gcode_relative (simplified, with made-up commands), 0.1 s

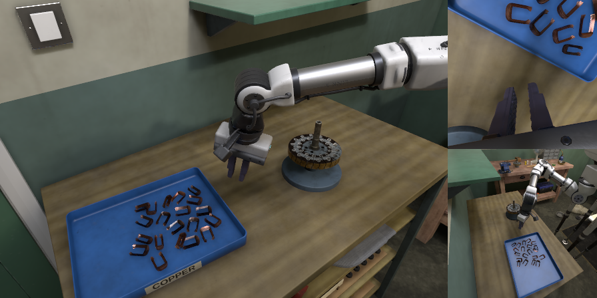R 695 142 86, 18 10 -98, 55 81 19, 17. Base. Camera 202 284 522, 79 -18 -58, -26 -97 -5

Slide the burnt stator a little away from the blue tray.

G91 G1 X-5.3 Y-24.4 Z-0.7 A-2.0 B0.6 C-3.3 S16.5
